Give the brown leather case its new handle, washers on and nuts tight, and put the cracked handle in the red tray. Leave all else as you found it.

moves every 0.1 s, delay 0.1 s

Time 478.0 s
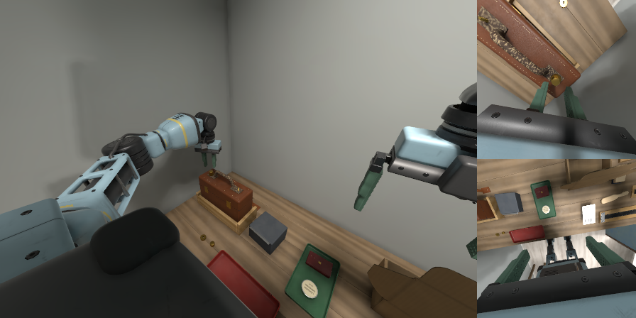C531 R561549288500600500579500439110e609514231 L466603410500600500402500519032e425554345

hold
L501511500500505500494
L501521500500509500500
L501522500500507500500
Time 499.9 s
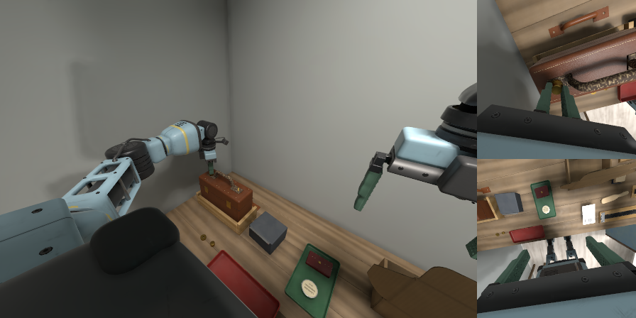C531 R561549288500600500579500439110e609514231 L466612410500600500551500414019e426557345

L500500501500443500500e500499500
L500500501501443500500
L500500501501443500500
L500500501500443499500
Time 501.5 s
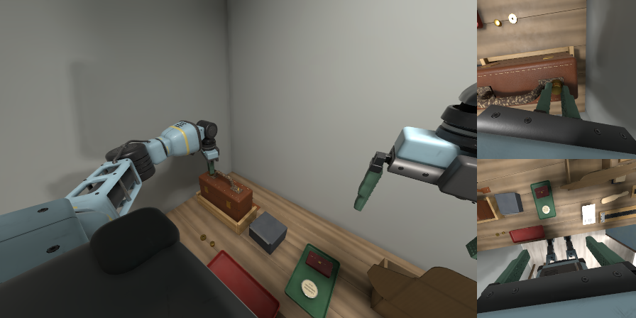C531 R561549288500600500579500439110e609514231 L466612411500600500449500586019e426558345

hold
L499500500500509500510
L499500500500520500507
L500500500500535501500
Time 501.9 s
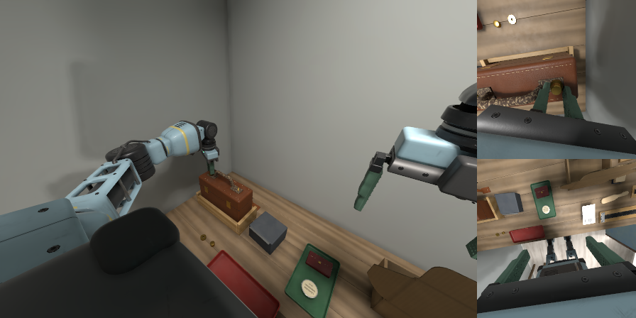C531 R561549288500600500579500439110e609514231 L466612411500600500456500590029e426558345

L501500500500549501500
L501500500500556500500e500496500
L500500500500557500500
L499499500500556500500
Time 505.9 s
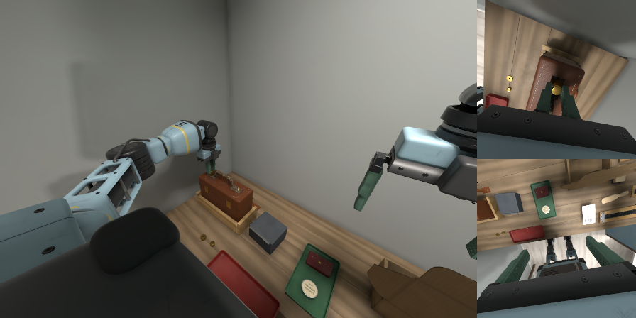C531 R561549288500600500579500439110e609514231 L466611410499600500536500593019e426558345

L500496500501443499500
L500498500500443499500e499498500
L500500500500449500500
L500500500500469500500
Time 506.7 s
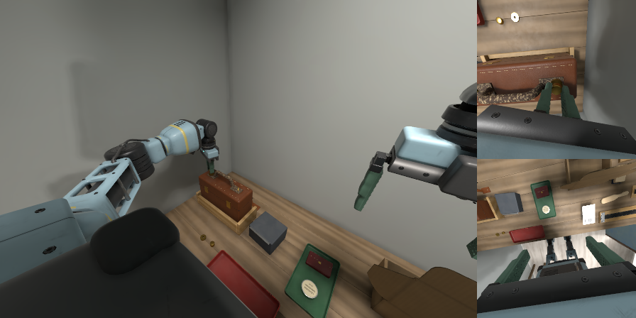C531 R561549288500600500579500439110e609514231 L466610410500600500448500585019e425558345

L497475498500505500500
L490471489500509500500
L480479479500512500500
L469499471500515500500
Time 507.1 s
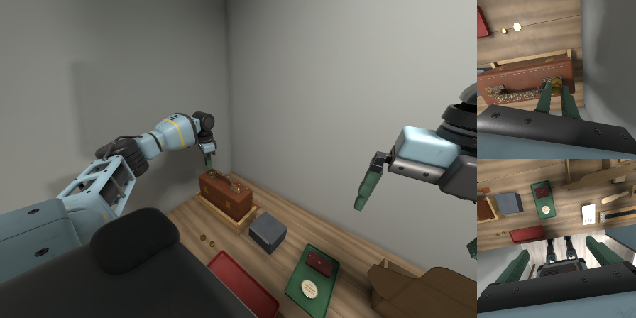C531 R561549288500600500579500439110e609514231 L461600406500600501459499591019e418554342

L463519466499517500500
L464535467499518500500
L469544470499518500500
L473550473499518500500
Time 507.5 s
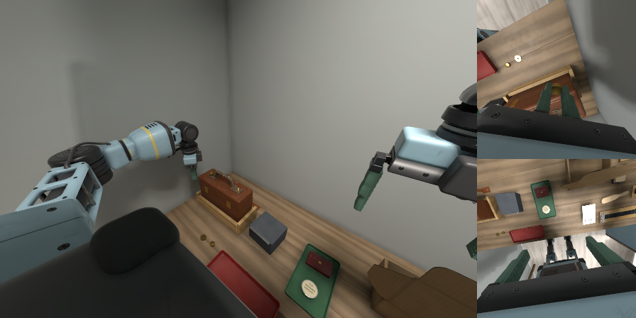C531 R561549288500600500579500439110e609514231 L447613392500600501484499599019e399555331

L476553477500518500500
L480556481500518500500
L484557485500517500500
L489555489500511500500
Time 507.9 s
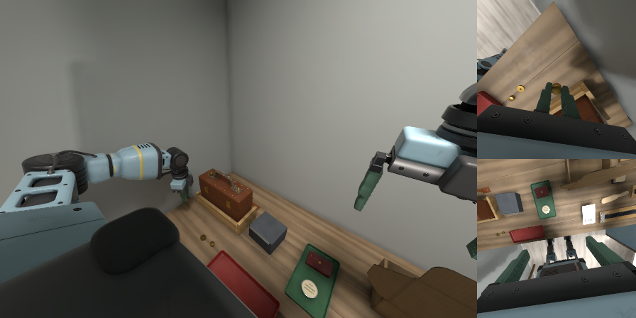C531 R561549288500600500579500439110e609514231 L438638383500600500511500599019e393557327

L493549493
L496540497e509509506
L497534498500500500500
L499523500
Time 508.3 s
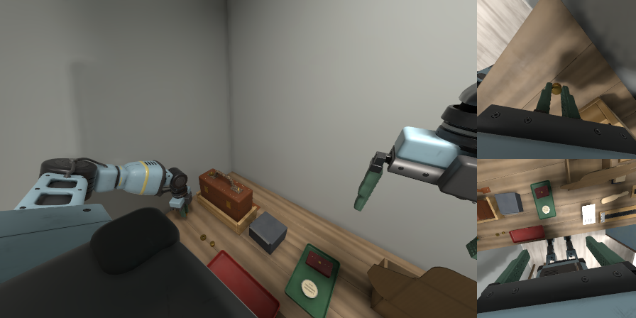C531 R561549288501600500579500439110e609514231 L436656382500600500515500599019e397562329

L499518498
L500508501
L501502500
hold
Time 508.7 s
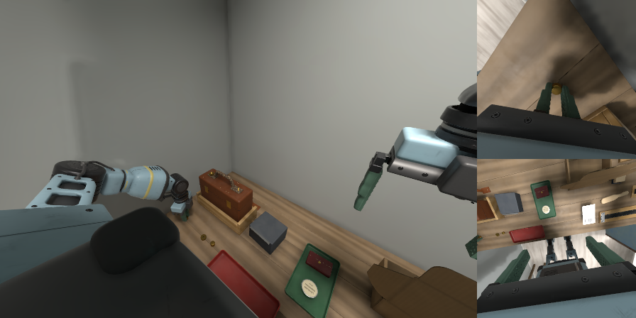C531 R561549288500600500579500439110e609514231 L436661382500600500515500599019e398564330

hold
L500500500
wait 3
L500500501500500500513
hold
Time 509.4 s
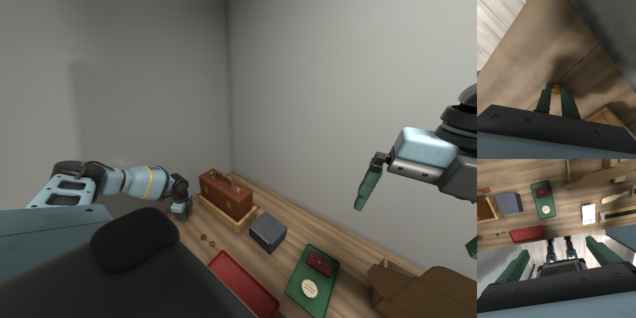C531 R561549288500600500579500439110e609514231 L436661382500600500515500599019e398563330

L500500500
L500500500
L500496500
L501486500500502500500
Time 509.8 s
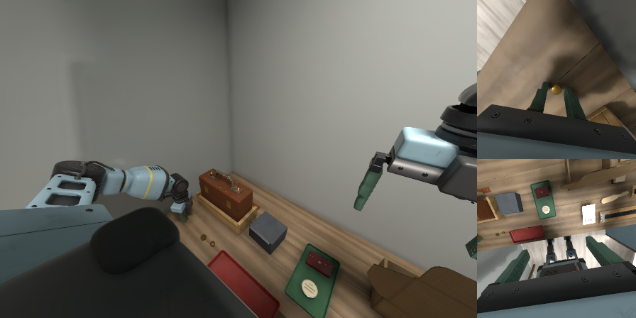C531 R561549288500600500579500439110e609514231 L436660382500600500515500599032e398563330

L502472501500505500500
L503458502500510500500
L506449505500515500500
L510446509500517500500
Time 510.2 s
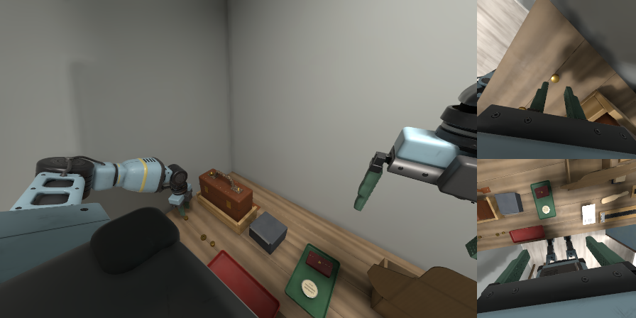C531 R561549288500600500579500439110e609514231 L437647382500600501526499597032e395559328

L514446513499517500500
L518448517499517500500
L523452521500518500500
L526456525500518501500
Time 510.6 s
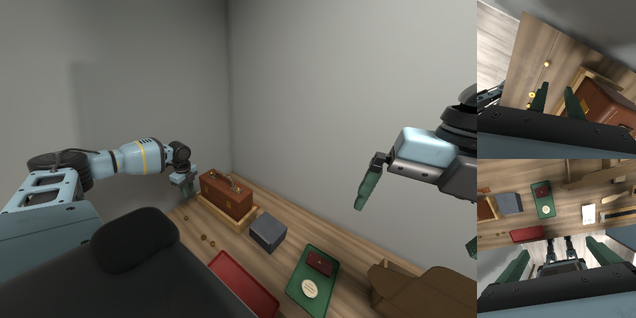C531 R561549288500600500579500439110e609514231 L445621390500600500553499585032e397556330

L530460529500517501500e533499523
L534466532500517500500e541497526
L535474533500517500500
L531487530500514501500
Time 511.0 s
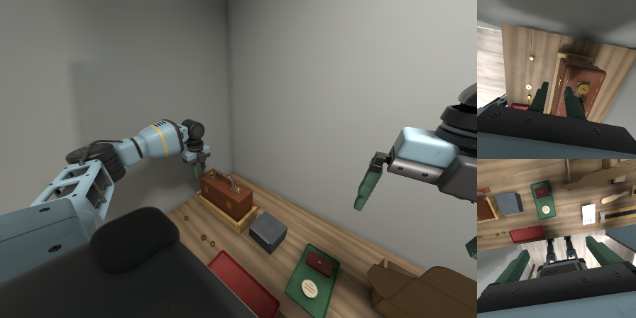C531 R561549288500600500579500439110e609514231 L457606401500600500571500570032e409555338

L525496525501511500500
L515506515501508500500
L507510507500505500500
L502507503
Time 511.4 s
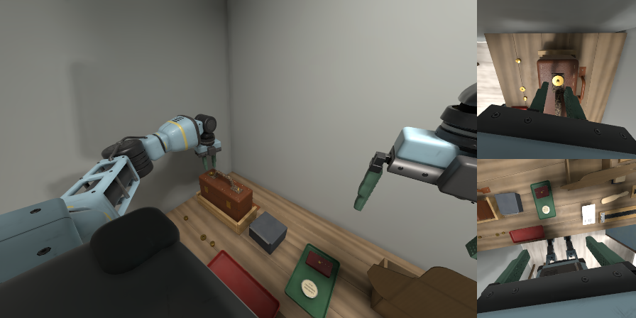C531 R561549288500600500579500439110e609514231 L466606410500600500582500558032e426556345

L500502501501501500500
hold
hold
L500510500
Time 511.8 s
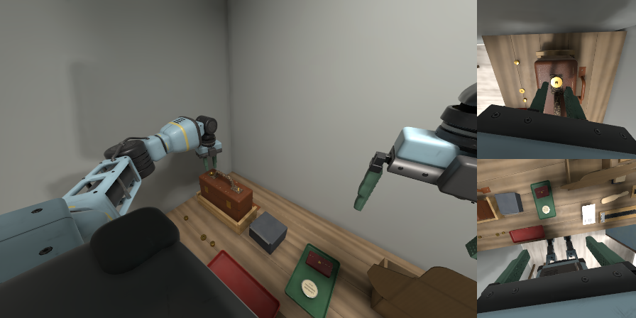C531 R561549288500600500579500439110e609514231 L466607411500600500582500557032e426556345

L500519500
L500520500
L500515500
L500508500
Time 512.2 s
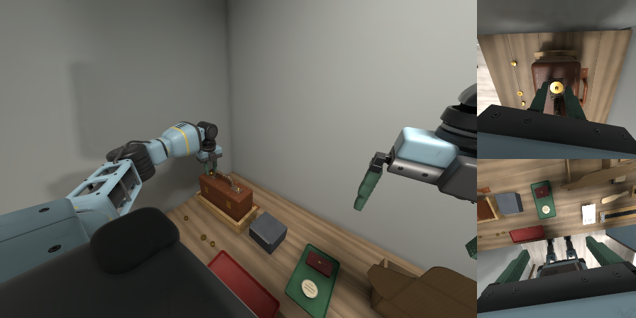C531 R561549288500600500579500439110e609514231 L466614411500600500582500557032e426559345

hold
hold
L500500500500500500468
hold
hold
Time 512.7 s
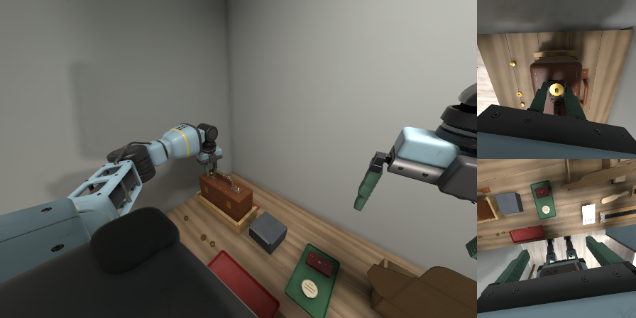C531 R561549288500600500579500439110e609514231 L466615411500600500582500557028e426560345

hold
L500498500
L500488500
L500476499
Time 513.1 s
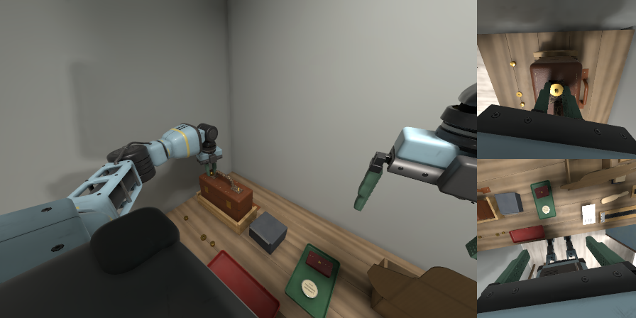C531 R561549288500600500579500439110e609514231 L466615411500600500582500557023e426560345

L498468495
L495467489e487486497
L488481479499502500500e474490491
L482500468499507500500
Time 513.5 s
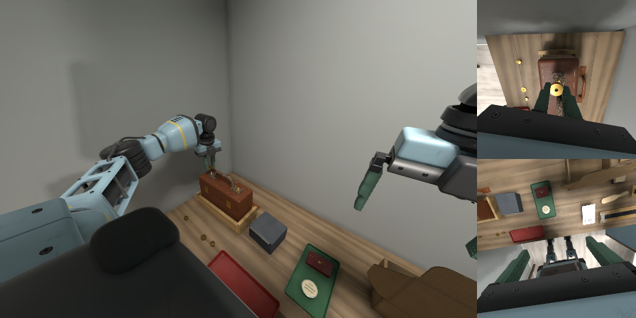C531 R561549288500600500579500439110e609514231 L465602408500600501582500557023e423555344

L479520462499519500500
L479533462499530500500
L481542464499535500500
L482546467499536500500
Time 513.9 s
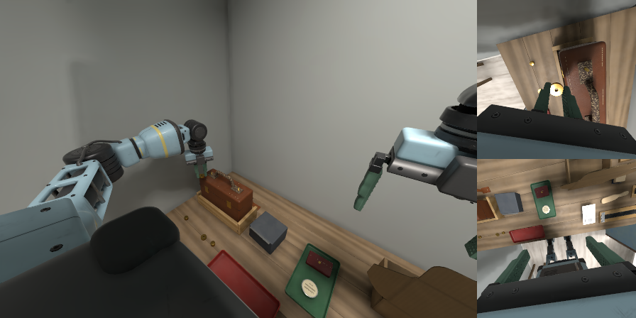C531 R561549288500600500579500439110e610514231 L456611392499600500596500527023e402556334

L484548470500536499500
L485550473500536499500
L486552476500536500500
L489551480500534500500
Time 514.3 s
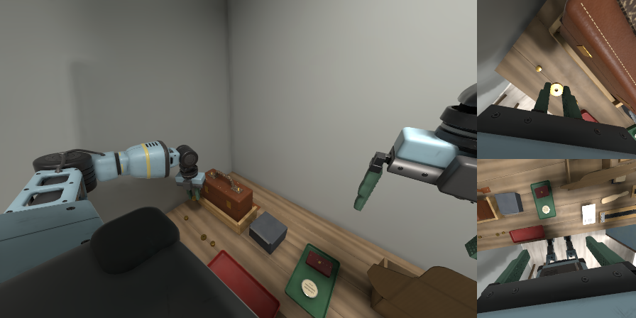C531 R561549288500600500579500439110e609514231 L449633379500600500596500473023e395557328

L492548485500532500500
L494543489500528500500
L496537494500522500500
L498530497500516500500
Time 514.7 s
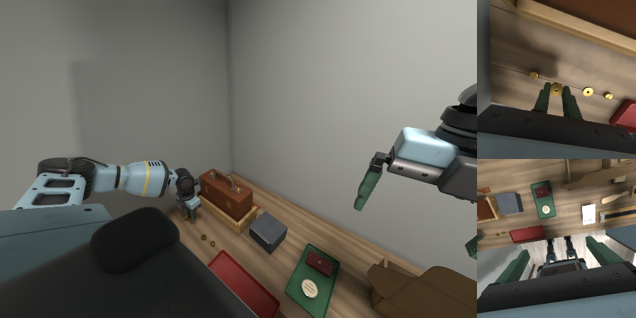C531 R561549288500600500579500439110e609514231 L446651373500600500577500437023e395560328

L500522498500509500500e507505505
L500514500
L500507501
hold
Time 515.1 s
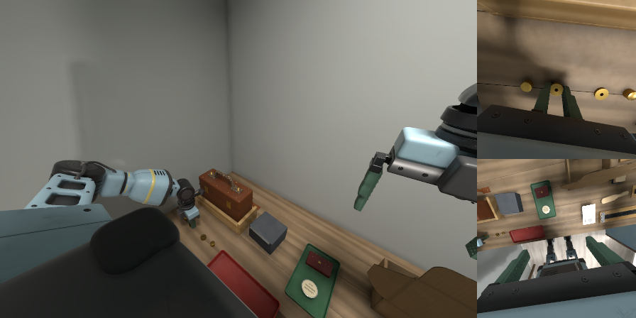C531 R561549288500600500579500439110e609514231 L446662372500600500567500425023e398563330

hold
hold
L500501500500500501510
L500501500500500500509
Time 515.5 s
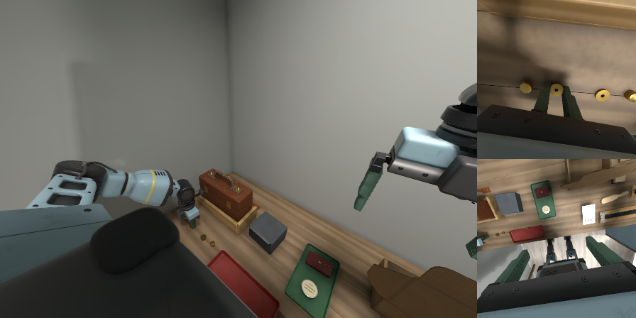C531 R561549288500600500579500439110e609514231 L446662372500600500567500426030e398564330

L500500500500500500500
hold
L500498500
L501487500500503500500
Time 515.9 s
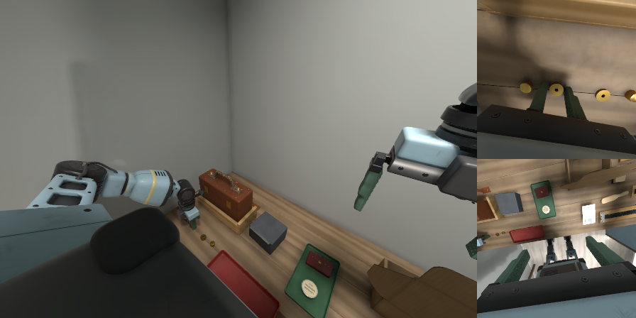C531 R561549288500600500579500439110e609514231 L446662372500600500567500425032e398564330

L501473501500507500500
L503457503500515500500
L506446504500524500500
L512441508500529500500
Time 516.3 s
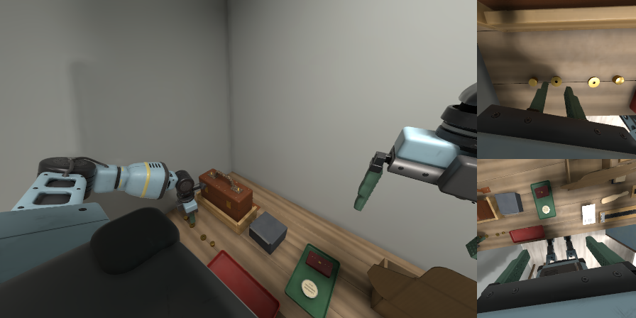C531 R561549288500600500579500439110e609514231 L447644373500600500548500412032e394558327

L517441511500530500500
L522443514499531500500
L527445516499531500500
L531448519500531500500
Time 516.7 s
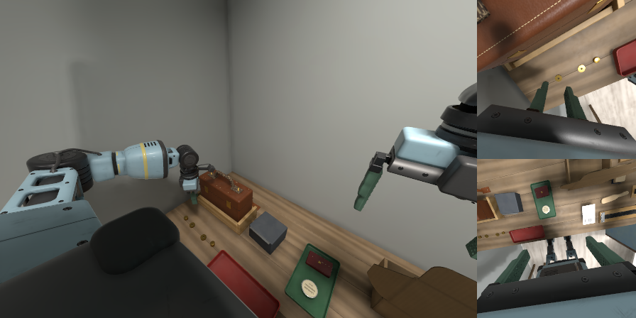C531 R561549288500600500579500439110e609514231 L454622378500600500510500400032e395555328

L534452522500530500500e531497522
L538457525500530501500e540495525
L541463527500530500500
L541476525500527500500
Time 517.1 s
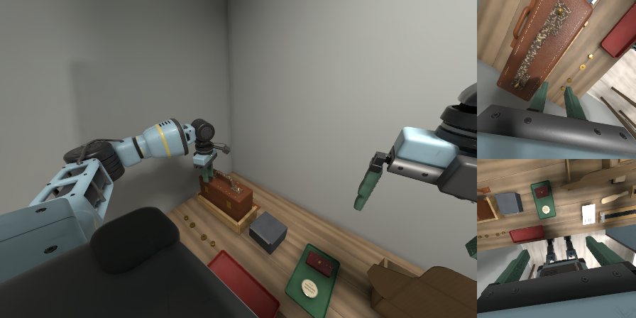C531 R561549288501600500579500439110e609514231 L472600390500600499459500409032e414554341

L536489522501523500500
L524502515501517500500
L511511508501511500500
L503510503
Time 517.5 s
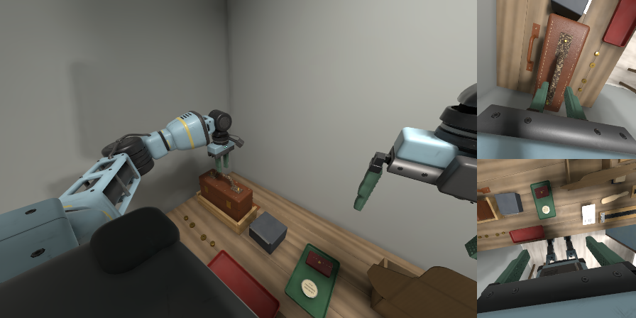C531 R561550288500600500579500439110e609514231 L483599396500600500436500423032e426555345

hold
L500500500500500500500
hold
hold
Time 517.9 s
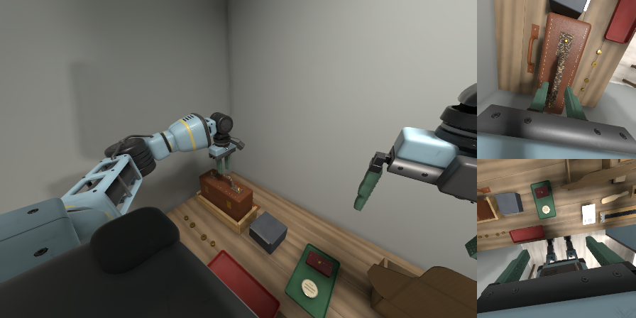C531 R561549288500600500579500439110e609514231 L483600397500600500435500424032e427555345

L499510500
L499520500
L499522500
L500517500
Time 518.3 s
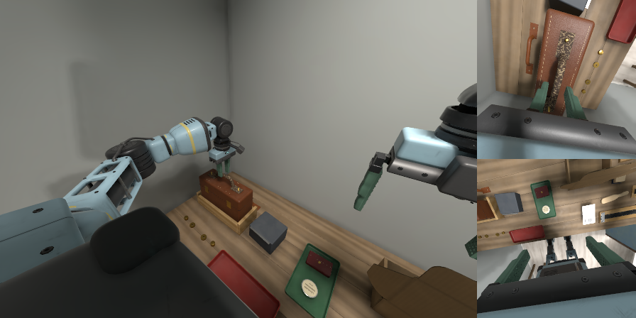C531 R561549288500600500579500439110e609514231 L483606397500600500435500424032e426557345

L500509499
L500503499
L500500500
hold
L500500500500500500468
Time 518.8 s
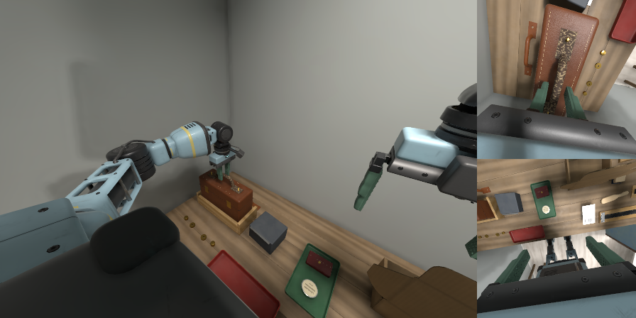C531 R561549288500600500579500439110e609514231 L483609397500600500435500424032e426558345

L500500500
hold
hold
L500498500
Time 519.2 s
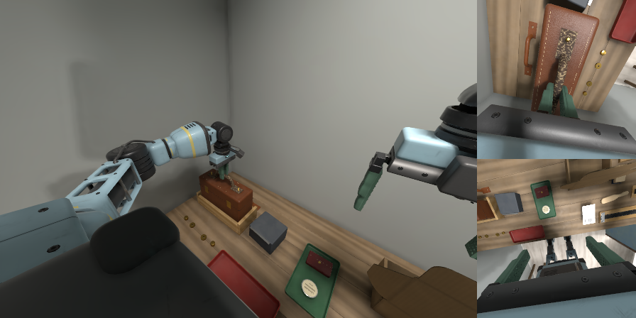C531 R561549288500600500579500439110e609514231 L483609396500600500435500424014e426558345

L500488500
L501477499
L502473490e495488500
L504476478
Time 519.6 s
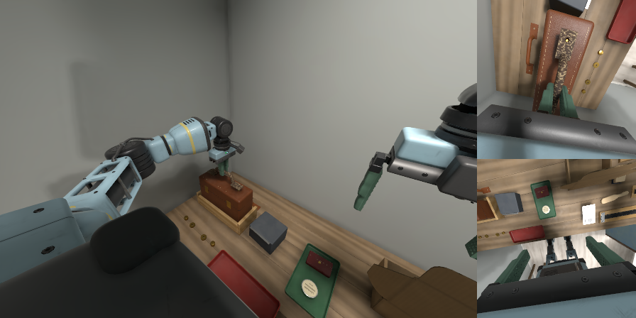C531 R561549288500600500579500439110e609514231 L484601395500600500435500424013e425555345

L507489462
L510503449
L510515443499501500500
L510521443
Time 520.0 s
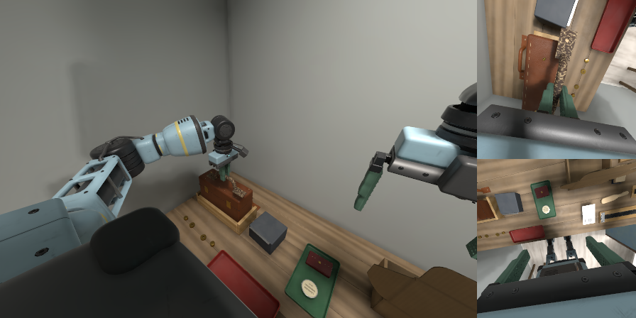C531 R561549288500600500579500439110e609514231 L487601375500600501435500424013e418555342

L510525443
L510527444
L510529445e499507498
L510531447
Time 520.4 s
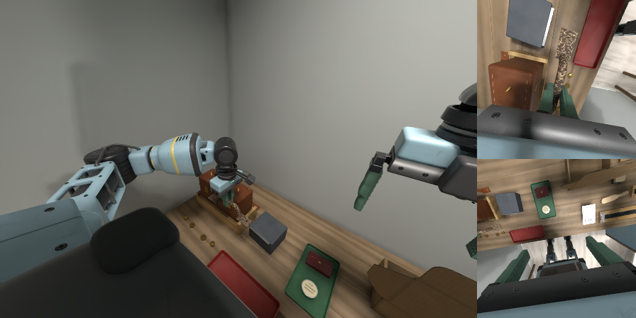C531 R561549288500600500579500439110e609514231 L491611354500600501435500424013e415558341

L510531448
L509535448
L509535451
L508536455499501500500
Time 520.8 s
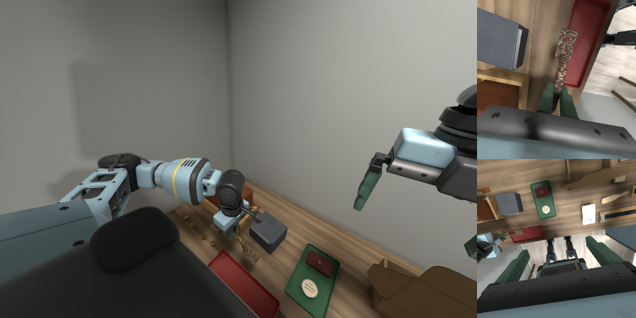C531 R561550289500600500579500439110e609514231 L495625332500600501435500424013e418564342

L506536461
L505533470
L503526483
L501519492
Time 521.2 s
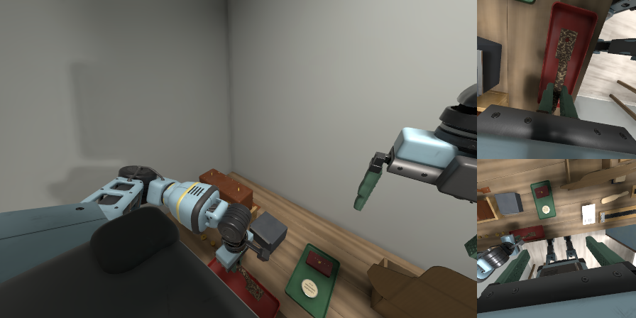C531 R561550289500600500579500439110e609514231 L498642316500600500434500425013e426576341

L500510497
hold
hold
L504505495e507502502
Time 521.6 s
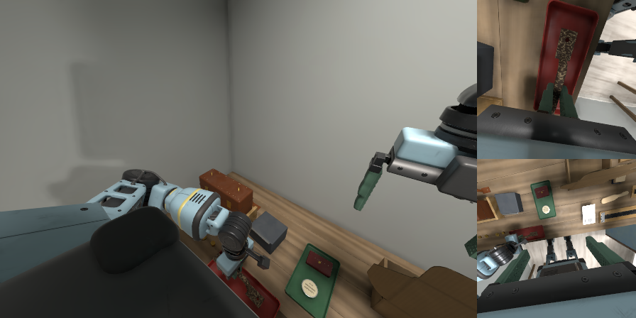C531 R561550289500600500579500439110e609514231 L498644315500600500434500425013e427578341

L508511490
L507516492
L503519496
L500517499
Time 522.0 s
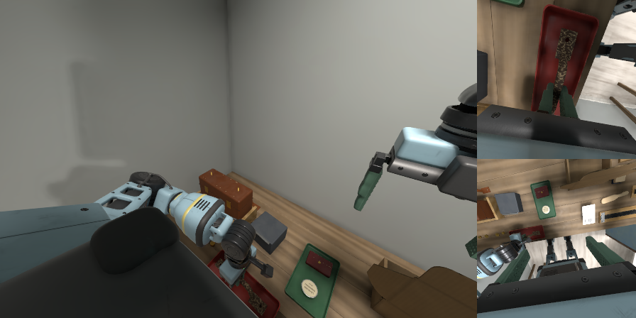C531 R561549288500600500579500439110e609514231 L501651312500600500434500425013e430581340

L499512499
L500506500
hold
L500501500
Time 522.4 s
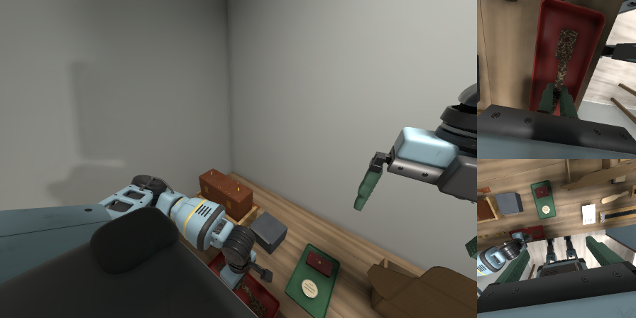C531 R561549288500600500579500439110e609514231 L501654312499600500434500425013e431583340

hold
L500500500500500499521
hold
hold
hold
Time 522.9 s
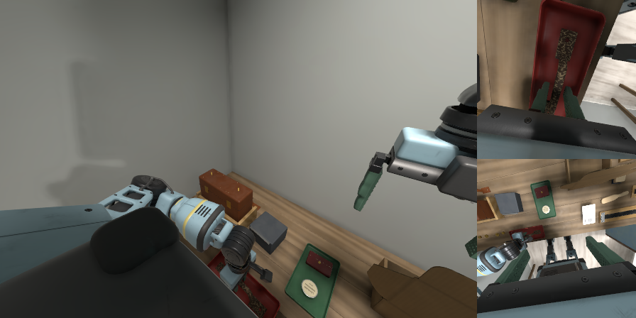C531 R561549288500600500579500439110e609514231 L501654312500600501434501425034e431583340

L500499500
L500491500
L500482501
L499478504
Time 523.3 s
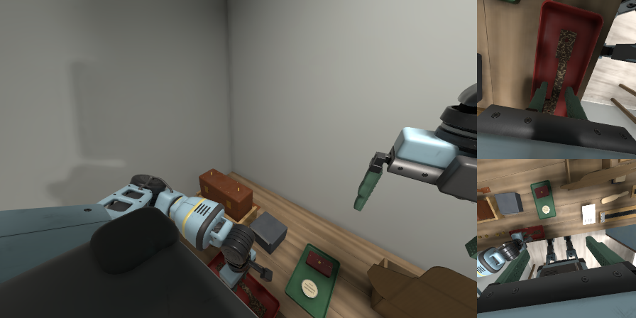C531 R561549288500600500579500439110e609514231 L500650312500600500434501425034e430581340

L497476510500499500500
L493472519499498501500
L491468526500498500500
L490470526500498500500
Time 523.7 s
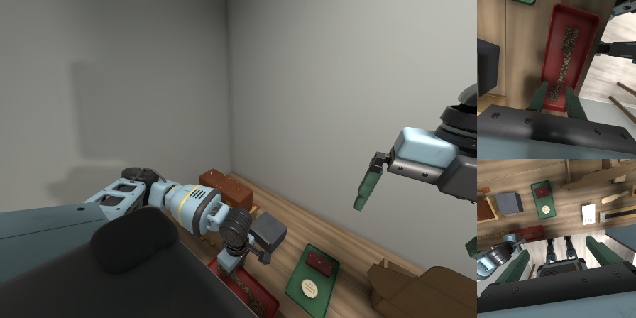C531 R561549288500600500579500439110e609514231 L498638320500600500436500423034e424573341

L491476523500498500500
L494484518
L496491513500499500500
L498497507
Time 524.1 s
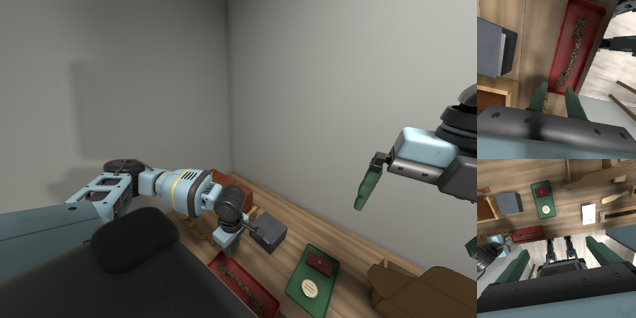C531 R561549288500600500579500439110e609514231 L495630327500600500437500422034e420569341

hold
hold
hold
B500501495
B500504482
